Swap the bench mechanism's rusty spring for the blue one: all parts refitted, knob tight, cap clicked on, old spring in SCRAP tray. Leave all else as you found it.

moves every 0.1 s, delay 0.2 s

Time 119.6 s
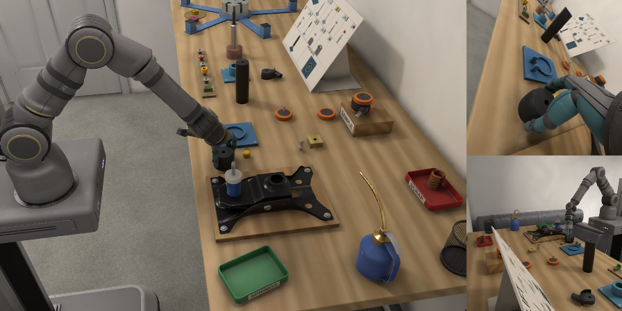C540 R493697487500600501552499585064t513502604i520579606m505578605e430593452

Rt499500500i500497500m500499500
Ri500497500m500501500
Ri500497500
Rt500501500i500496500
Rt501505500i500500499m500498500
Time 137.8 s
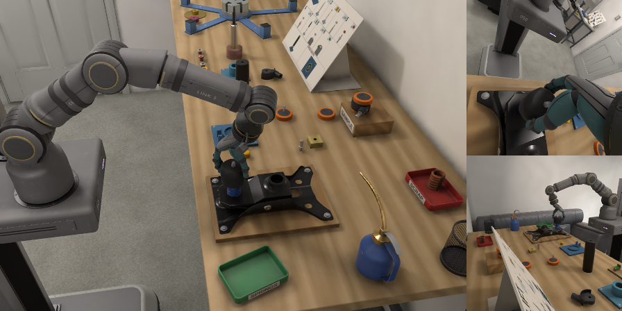C540 R500673446518598489420521557060t513503604i520575605m506576605e439602443

R500499500500503500500t500513500i499492500m500495500
R500499500500517500500t500519499i499489500m500492499
R501499500500534500500
R501499501500552500500t500519499m500491499
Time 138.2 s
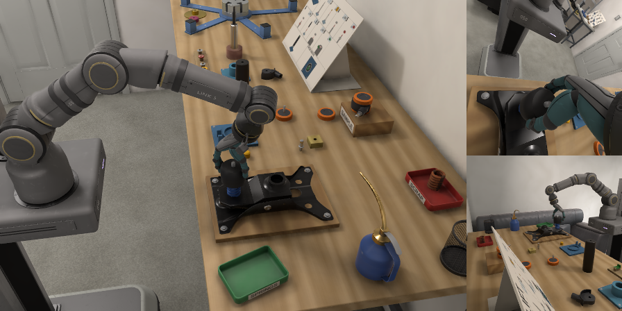C540 R500673446517598489421521558058t513504604i520574605m506575605e439602443

R502499501500563501500t501518499
R502499501500569501500e478476504
R502499500500571500500
R502499500500571500500
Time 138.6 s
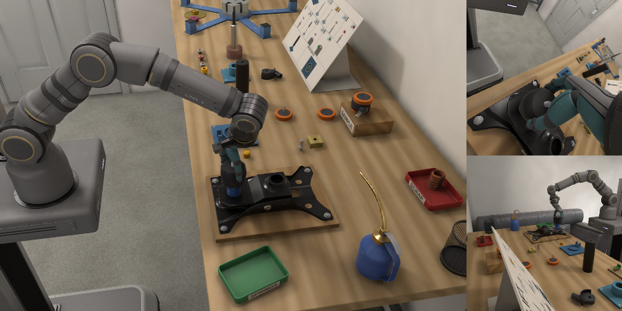C540 R500673446506598481472520594057t513505604i521574605m506574605e436597441

R502499499500571500500
R502499499500571500500
R502499498500571500500
R502499498500572500500e478490526
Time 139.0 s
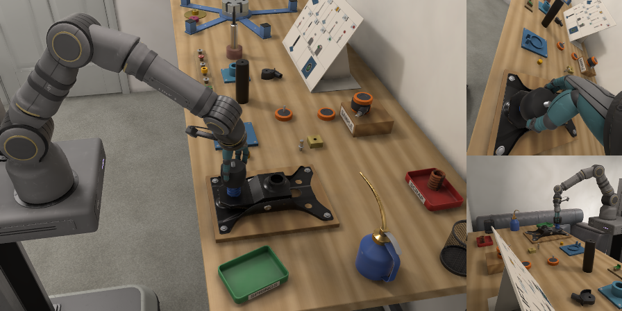C540 R500673446488598483556521580057t513505604i521574605m506574605e426588444

R501500497500571500500
R501500497500571500500
R500500497500571500500
R500499498500572500500e498528563
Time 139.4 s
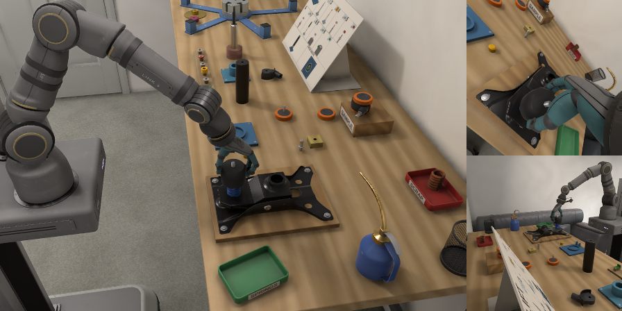C540 R500674446479598499598521507057t513505604i521574605m506574605e418584452

R500499498500572500500
R499499498500572501500
R499499498500572501500
R499499498500572501500
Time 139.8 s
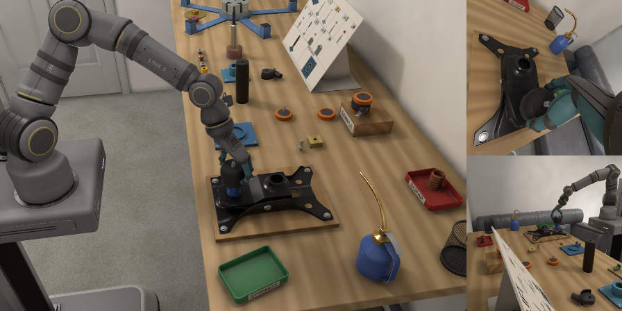C540 R500674446486598516567521429057t513505604i521574605m506574605e416592472

R499499499500572500500t501514499i499492500m500494499
R498499499500572500500t501505500i500497500m500498500
R498499499501569501500t501499500i500501500m500501500e533529488
R498499499501557501500t501498500i500501500
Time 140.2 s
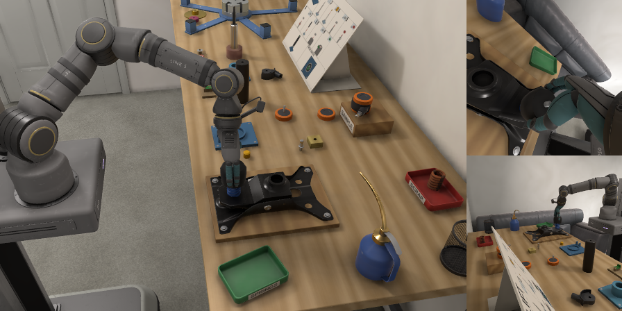C540 R500674446504598521486521403057t512505604i521574605m506575605e424607483

R499499499501540501500t500498500i500502500m500501500
R499500500501513500500t500498500i500502500m500502500
R500501499501487500500t500494500i500505500m500506500
R501501499501461500500t500493500i499506500m500507500
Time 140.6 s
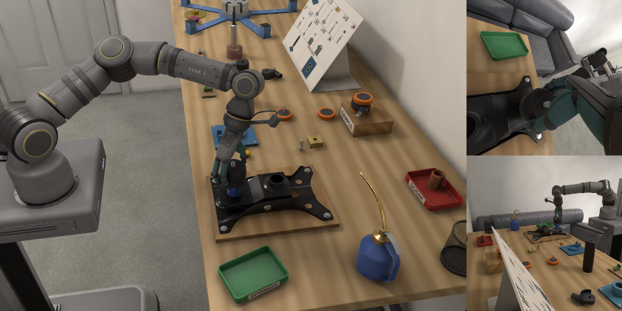C540 R500673445515598514430521432062t512502604i521577605m506577605e433616479

R502500499500443500500m500505500e474482515
R502499499500433500500m500502500
R501499499499429499500
R501499499499429499500
